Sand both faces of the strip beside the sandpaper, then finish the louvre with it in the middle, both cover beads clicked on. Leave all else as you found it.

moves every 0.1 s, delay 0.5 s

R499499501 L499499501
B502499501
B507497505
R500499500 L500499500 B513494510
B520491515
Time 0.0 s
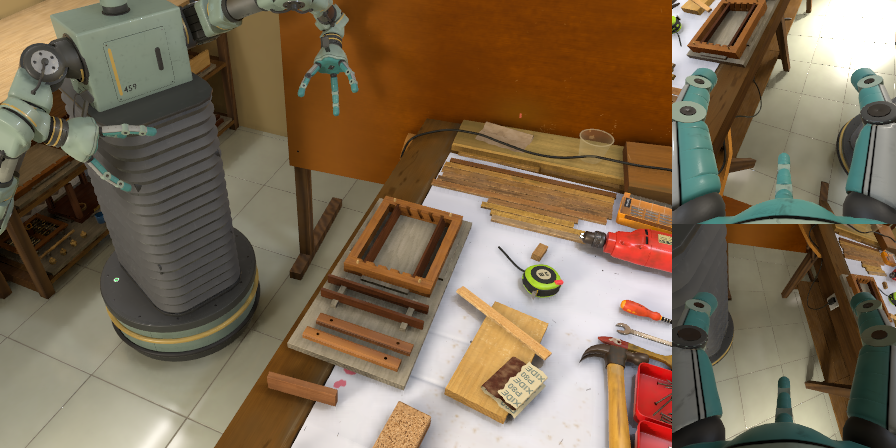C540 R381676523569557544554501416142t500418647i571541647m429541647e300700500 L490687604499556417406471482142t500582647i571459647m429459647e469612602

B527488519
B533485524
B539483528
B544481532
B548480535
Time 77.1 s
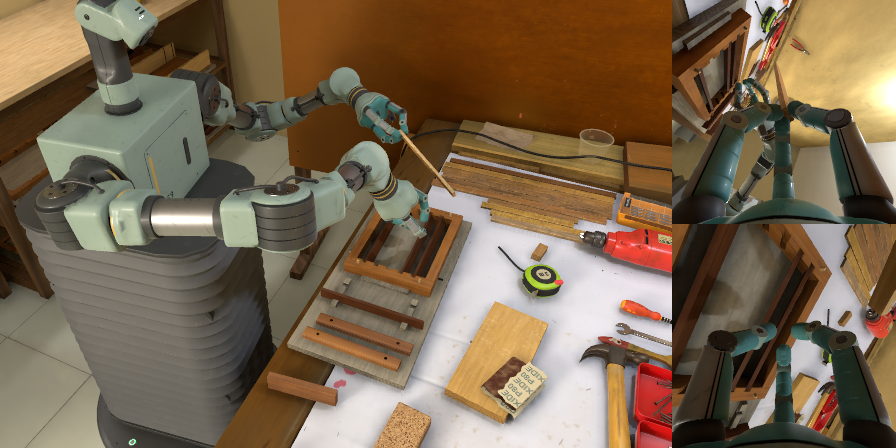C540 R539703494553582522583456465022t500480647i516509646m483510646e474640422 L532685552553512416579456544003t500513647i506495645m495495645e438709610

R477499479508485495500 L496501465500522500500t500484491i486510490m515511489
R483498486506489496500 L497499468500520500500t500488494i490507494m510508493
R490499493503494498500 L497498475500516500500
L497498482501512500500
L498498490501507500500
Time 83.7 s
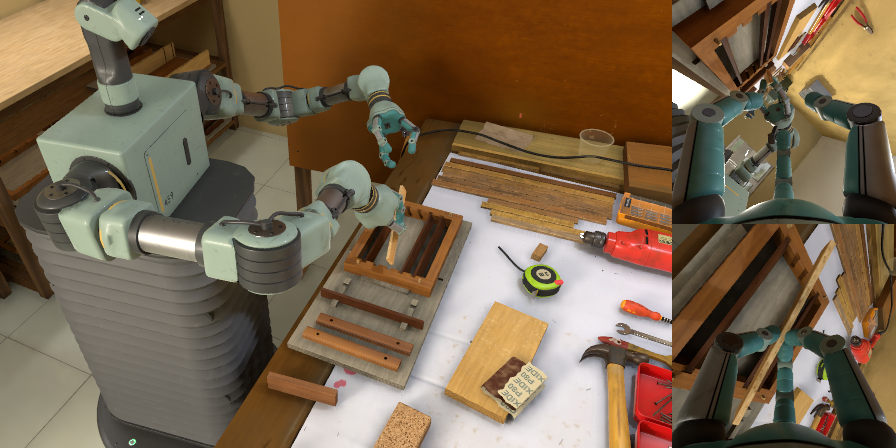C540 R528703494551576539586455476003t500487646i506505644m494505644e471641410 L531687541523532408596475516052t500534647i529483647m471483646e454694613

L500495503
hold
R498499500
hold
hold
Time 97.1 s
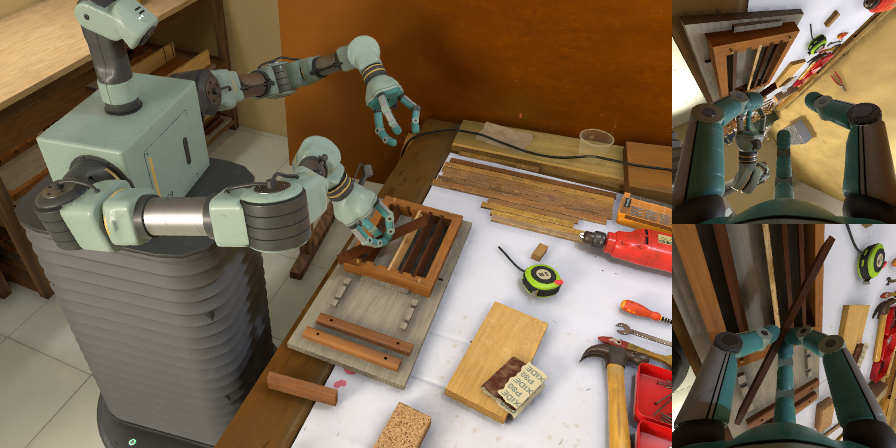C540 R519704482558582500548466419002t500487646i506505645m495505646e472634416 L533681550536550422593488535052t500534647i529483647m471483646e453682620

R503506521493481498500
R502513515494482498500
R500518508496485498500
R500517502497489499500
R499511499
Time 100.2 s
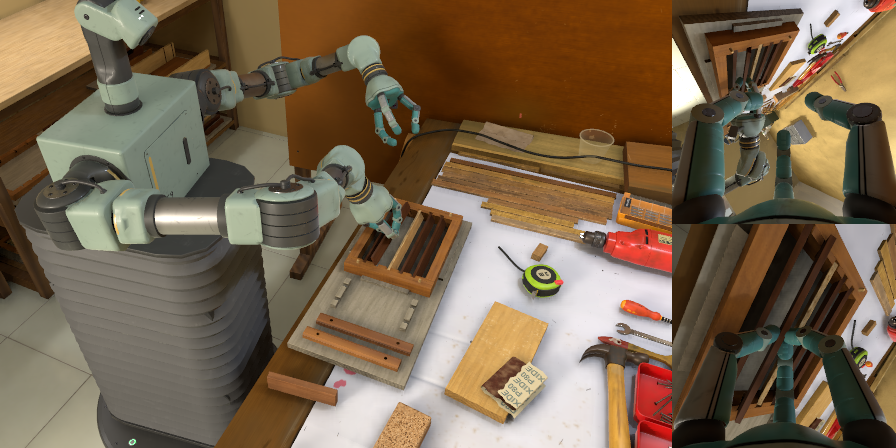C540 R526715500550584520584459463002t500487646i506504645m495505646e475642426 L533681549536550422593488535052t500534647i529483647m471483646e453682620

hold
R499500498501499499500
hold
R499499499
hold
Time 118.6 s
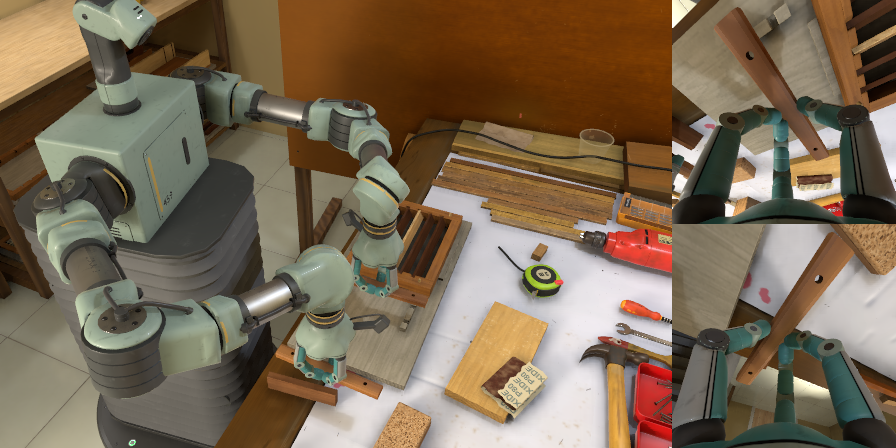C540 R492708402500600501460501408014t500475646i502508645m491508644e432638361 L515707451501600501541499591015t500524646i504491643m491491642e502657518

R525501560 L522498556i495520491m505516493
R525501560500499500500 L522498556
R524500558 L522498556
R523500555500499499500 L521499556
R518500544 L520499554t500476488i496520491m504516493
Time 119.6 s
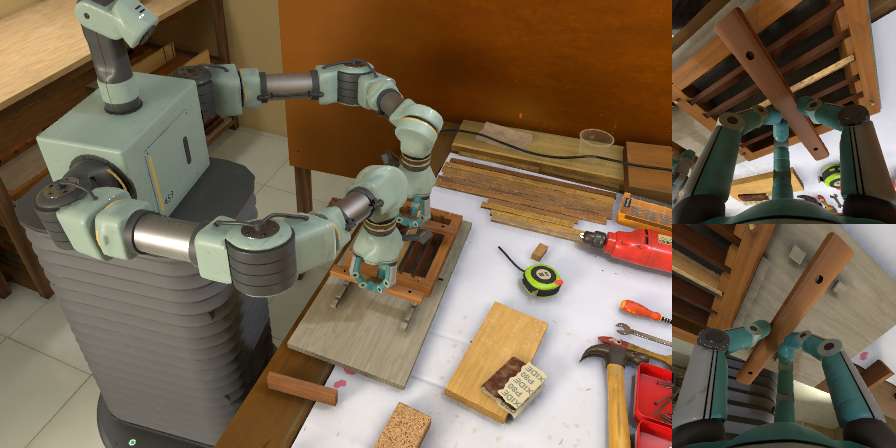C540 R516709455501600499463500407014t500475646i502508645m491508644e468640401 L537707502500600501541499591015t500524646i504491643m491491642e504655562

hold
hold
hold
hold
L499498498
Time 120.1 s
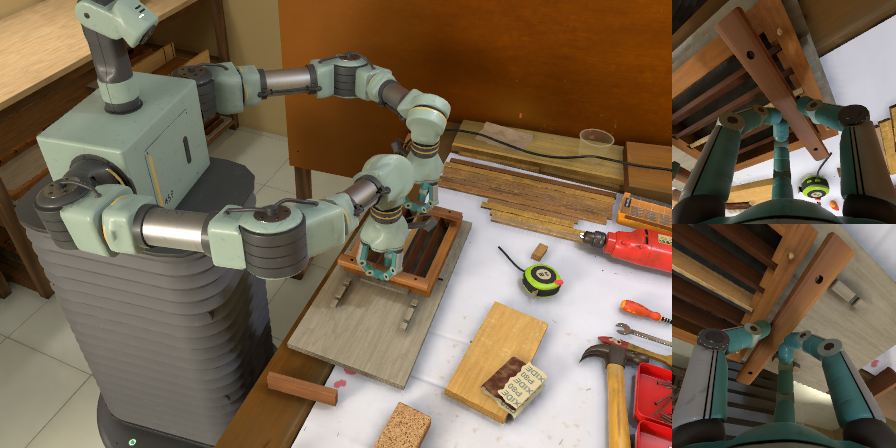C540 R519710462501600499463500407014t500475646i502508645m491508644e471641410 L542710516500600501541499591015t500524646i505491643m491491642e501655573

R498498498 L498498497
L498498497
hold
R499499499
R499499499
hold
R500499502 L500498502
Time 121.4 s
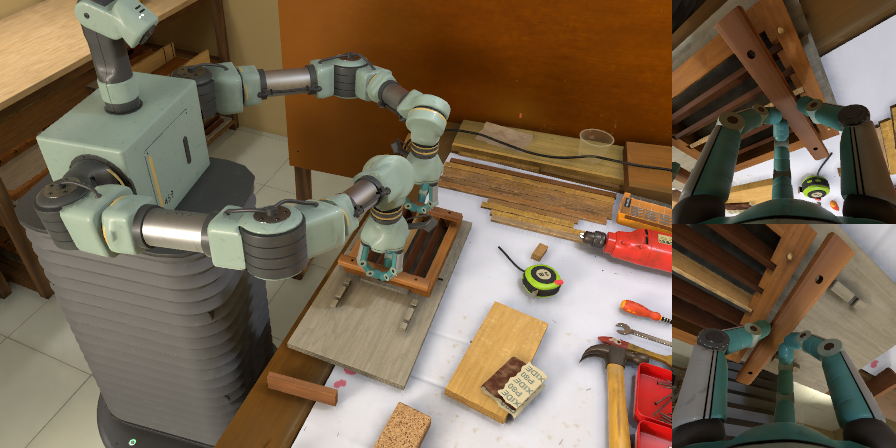C540 R519710462501600499463500407014t500475646i502508645m491508644e471641409 L542710516500600501541499591015t500525646i505491643m492491642e501655572

R499504499 L499504500
R499503499 L499503499
R499502500 L499502500
R499503500 L499502500
R498503500 L498503500
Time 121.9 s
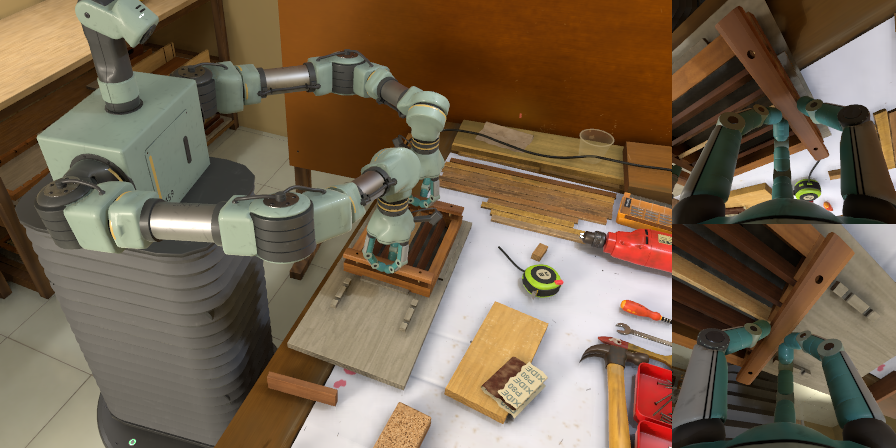C540 R522711468500600497463497407014t500475646i502508645m491508644e474641418 L544711522503600502542497591015t500525646i505491643m492491642e499655577

R498503499 L498503499
hold
hold
hold
R499501499 L499501500
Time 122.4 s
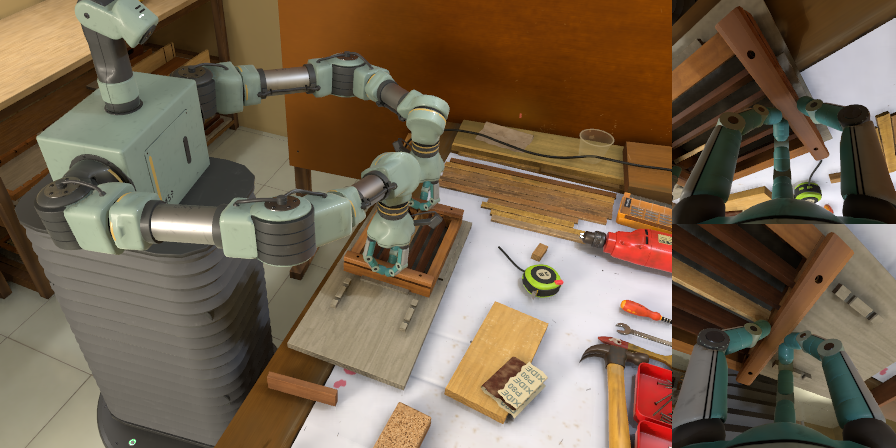C540 R522713468500600497463498407014t500475646i501508645m491508644e474643418 L545713523503600502541497591015t500525646i505491643m492491642e499656577

R499504499 L499503499t500475487
R499506500 L499505499
R499508500 L499507500
R499510500 L499510500
R499512499 L499511500
L499511500
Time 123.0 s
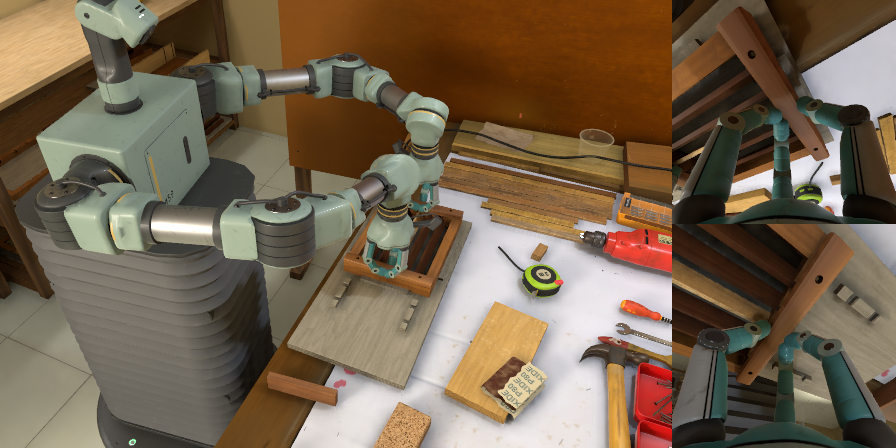C540 R522714468500600497463498407014t500475646i501508645m491508644e474644418 L544714522503600502541497591015t500525646i505491643m491491643e499657577

L499510500t500476490i486513488m513511490
R499507499 L499507500
R499503499 L499503500
R499500499 L499499500
R498497499 L498496499
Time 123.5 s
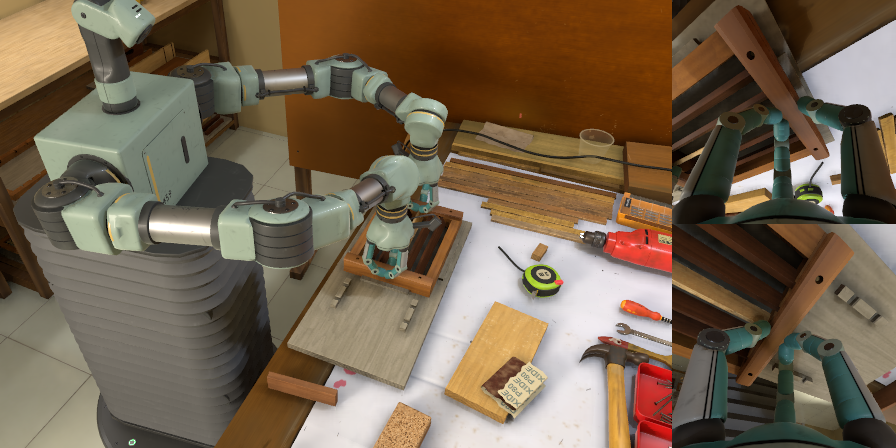C540 R522715468501600498463498407014t500475646i501508644m491508643e474645418 L544715522504600502541496591015t500525646i505492643m491492642e499658576

R498495499 L498494499
R498494499 L498493499t500478490i487516487
R498494500 L498493499
hold
hold
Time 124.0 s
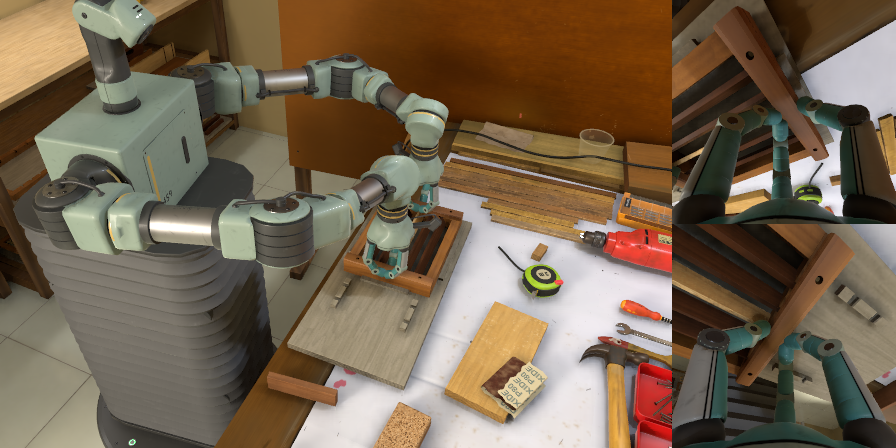C540 R522715468500600498463498407014t500475646i501508644m491508643e474644419 L545715523503600502541497591015t500524646i504490642m492490642e499658576

L498497499
hold
hold
R498499499 L498499499
R498501499 L498500499
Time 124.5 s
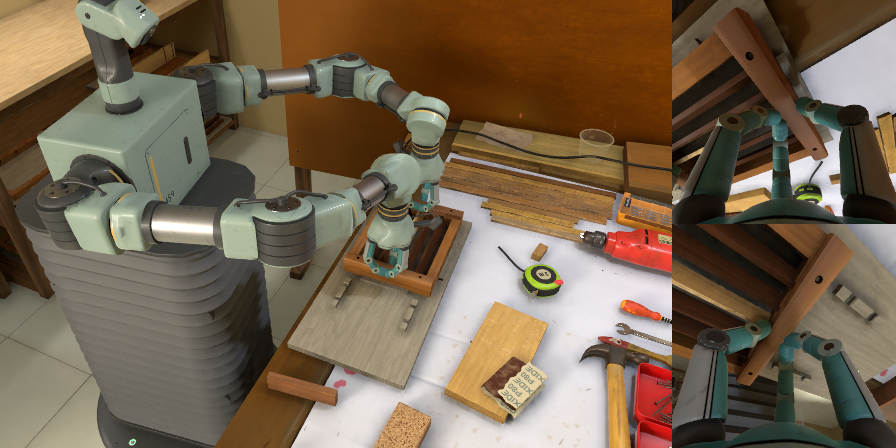C540 R522714468500600497463498407014t500475646i501508644m491508644e474643418 L545714522503600503541497591015t500523646i504490643m492490642e499657577

R498502499 L498501499
R498502500t500517493i485487487m514490490 L498501499t500484493i489510491m510510492
R499500500t500506498i495495496m505496497 Lt500494498i496504497m503504498
Rt500499500i501500500m499500500 Lt500501500i501500500m499500500
Rt500498500i502501500m498501500 Lt500502500i502499500m498499500
Rt500497500i503501500m497501500 Lt500503499i503498500m497498500
Rt500496500i504501500m497502500 L499499500t500503499i504497500m497497500
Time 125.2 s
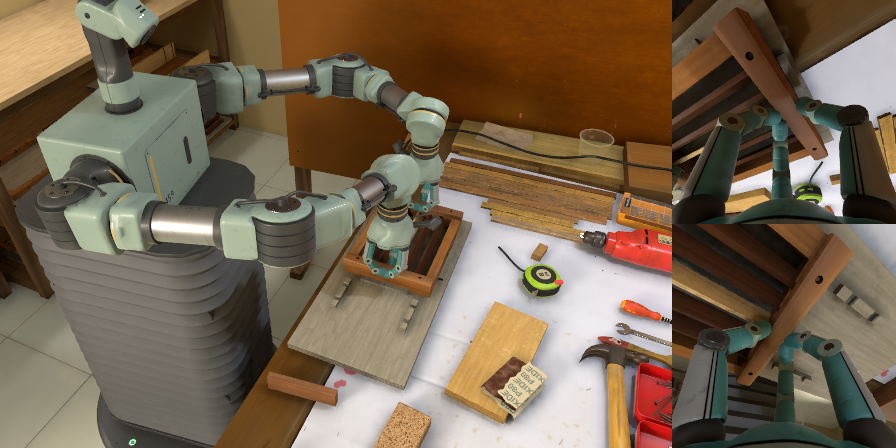C540 R522715468500600497463498407014t500475646i501508644m491509644e474643418 L544714522503600503541497591015t500523646i504490643m492490642e499657577

Rt500488500i522508501m486506502 Lt500510500i517493503m487494503
Rt500492500i528511501m482507502 Lt500507500i519495503m485495503
Ri525507501m487505502 Lt500503501i516497503m487497503
Rt500499500i510501501m494502501 Li509499501m492499501
Ri501498501 Lm496499501
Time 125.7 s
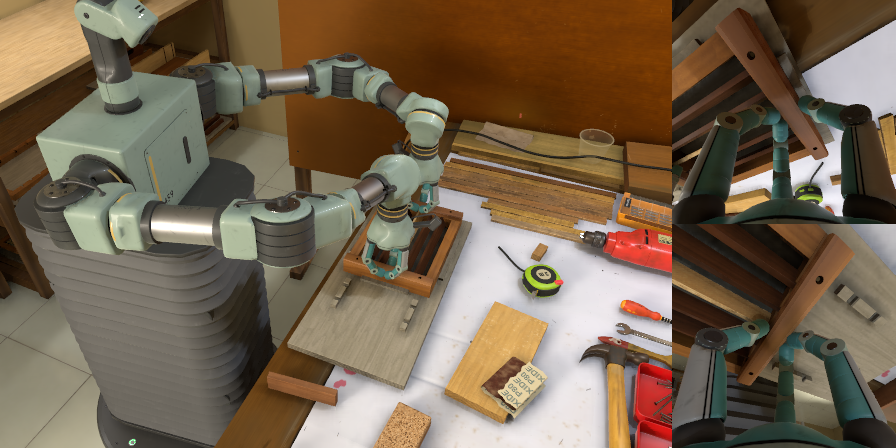C540 R522715468500600497463498407020t500473647i503511645m489510644e474644418 L544714522503600502541497591020t500527646i506489643m490489642e499657577

Lt500499500m497500501
R498497499 L499497499
R498489499i499499500 L499490499i501500500m499500500
R497480499t500501500 L498480500
R493470498499500497500t500503500 L494469501498500497500
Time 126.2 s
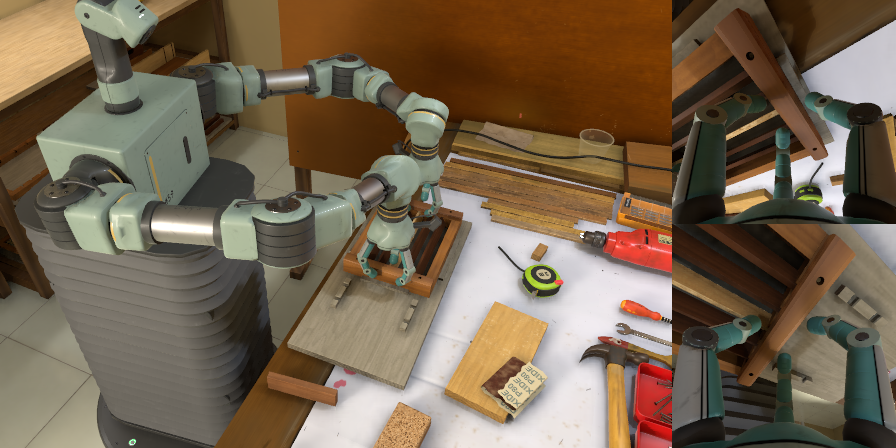C540 R522715468500600497463498407054t500464647i531519646m472517646e474644418 L544715522503600502541497591047t500534647i526484646m474484646e499657577

R487464496497500494500t500504500 L489463504497500494500
R477464494495500489500 L483464507495500489500
R469468491493500485500t500501500e487474476 L477468509493500485500
R465472490492500482500 L474472510492500482500
R464473489492500481500 L473473510492500481500
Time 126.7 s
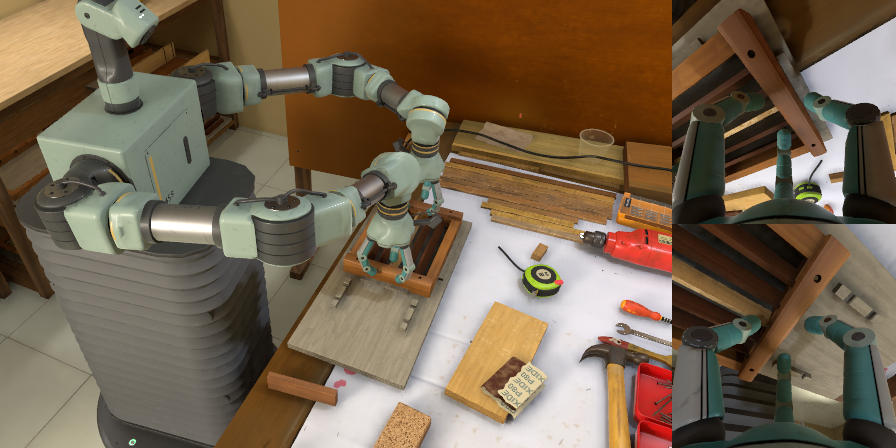C540 R522712468500600497463498407052t500463647i529517647m472517646e474642418 L545712522503600502541497591049t500533647i528483646m472484646e499656577

R464473490492500482500 L474473510492500481500
R464474489492500482500 L474473511492500482500
R465475490492500483500 L474475510492500483500
R468476490492500484500 L476476510492500484500
R474481492494500487500 L480481507494500487500
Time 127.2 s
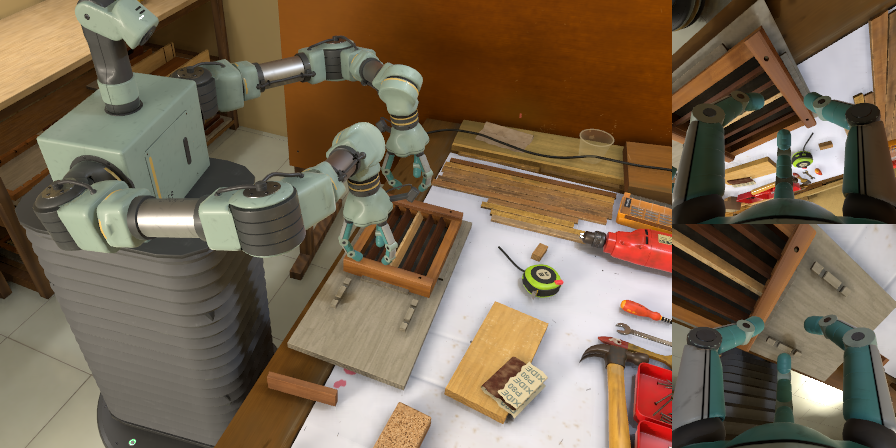C540 R512698465518598489463497407050t500467646i529517647m472517646e469629409 L538697526521598494541497591050t500533647i528483646m471484646e493652590

R481486494496500491500 L486486505496500491500
R489493496498500495500 L492492502498500495500
L497496500
hold
hold
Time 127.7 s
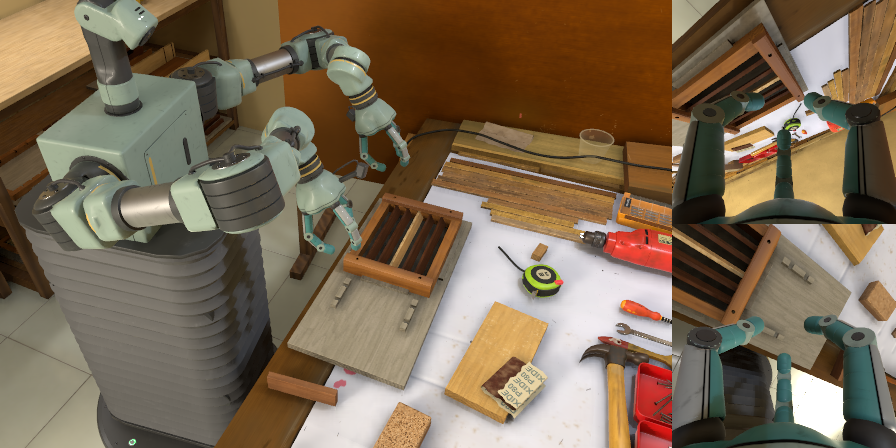C540 R498686460545586478462496408050t500467646i529517647m472517646e462615407 L527686530548586482540497592050t500533647i528483646m471484646e481653606

hold
hold
hold
hold
hold
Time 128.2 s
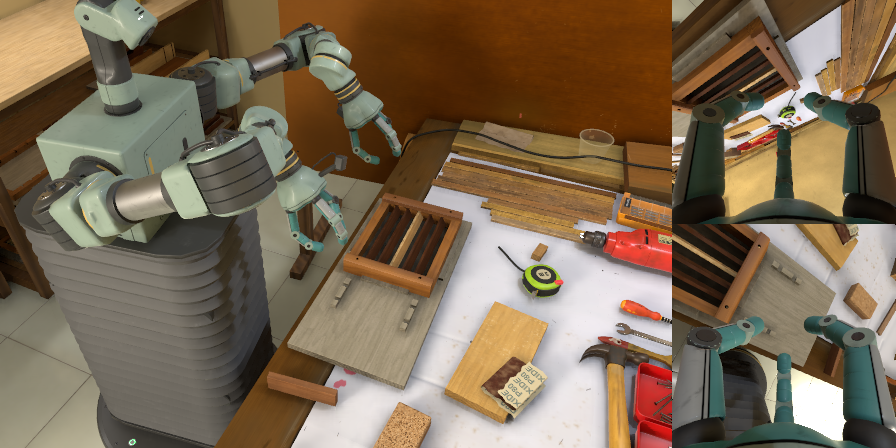C540 R493683459553581475462496408050t500467646i529517647m472517646e461610408 L524682532555581479539497592050t500533647i528483646m471484646e477653610

hold
hold
hold
hold
hold
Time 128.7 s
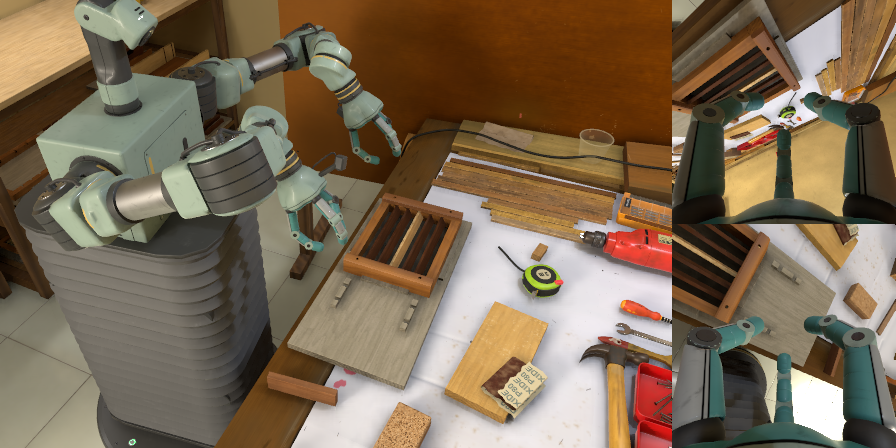C540 R493682459552581475462496408050t500467646i529517647m472517646e461610408 L524682532555581479539497592050t500533647i528483646m471484646e477653610

hold
hold
hold
hold
hold
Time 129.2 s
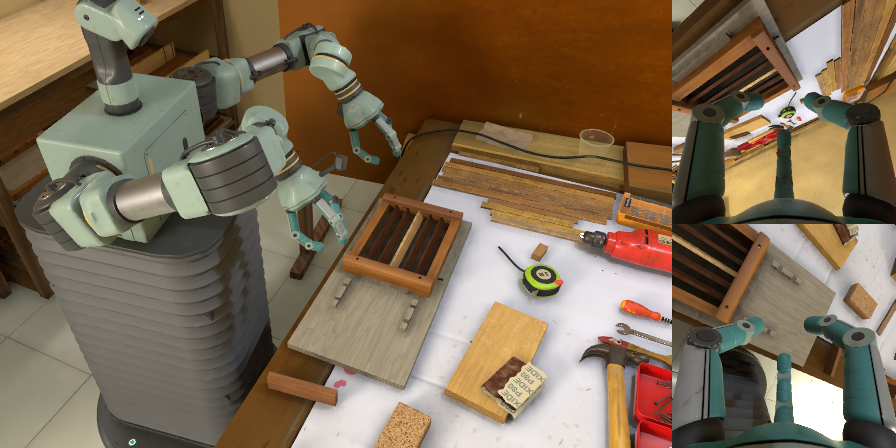C540 R493682459552581475462496408050t500467646i529517647m472517646e461610408 L524682532555581479539497592050t500533647i528483646m471484646e477653610

done
